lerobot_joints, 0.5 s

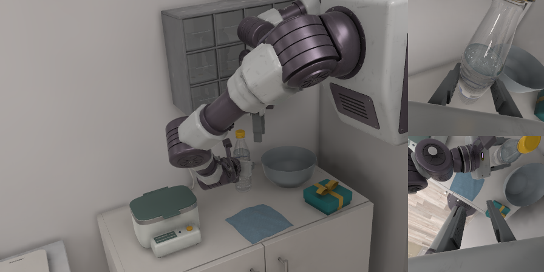R joints 95 -8 -108 84 -72 7 132, 463 83 1067, 0 0 -100, 77 -64 0, 44. L joints 48 28 -106 64 23 3 69, 622 62 896, 65 -64 -40, -70 -71 0, 56. Torso joints 914. Camera -528 642 1607, 85 -33 -42, -40 -91 -10
{"right_j1.pos": 95.3, "right_j2.pos": -7.8, "right_j3.pos": -108.2, "right_j4.pos": 84.1, "right_j5.pos": -71.5, "right_j6.pos": 6.9, "right_j7.pos": 131.9, "right_grip.pos": 43, "left_j1.pos": 47.9, "left_j2.pos": 28.3, "left_j3.pos": -105.8, "left_j4.pos": 64.2, "left_j5.pos": 23.1, "left_j6.pos": 2.7, "left_j7.pos": 68.6, "left_grip.pos": 54, "t1.pos": 914.0}

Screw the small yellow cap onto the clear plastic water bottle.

{"right_j1.pos": 95.3, "right_j2.pos": -7.8, "right_j3.pos": -108.2, "right_j4.pos": 84.0, "right_j5.pos": -71.5, "right_j6.pos": 7.0, "right_j7.pos": 131.9, "right_grip.pos": 43, "left_j1.pos": 46.6, "left_j2.pos": 26.8, "left_j3.pos": -105.0, "left_j4.pos": 60.6, "left_j5.pos": 23.3, "left_j6.pos": 4.3, "left_j7.pos": 69.1, "left_grip.pos": 50, "t1.pos": 914.1}
